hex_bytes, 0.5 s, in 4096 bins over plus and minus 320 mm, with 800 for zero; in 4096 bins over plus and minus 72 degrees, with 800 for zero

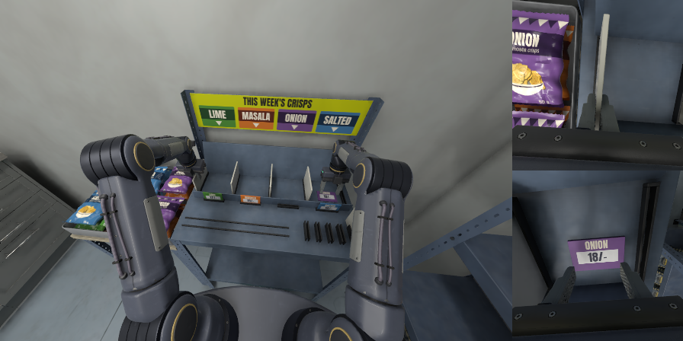R 345 634 503, -2 98 -18, 99 0 -11, 64. L -281 601 564, 2 98 21, 99 0 -11, 6. Base. Camera 1543, 0 70 71, 100 0 0

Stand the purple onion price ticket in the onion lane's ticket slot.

7FC8018078008008006B28038017F6800800800BB0800800800
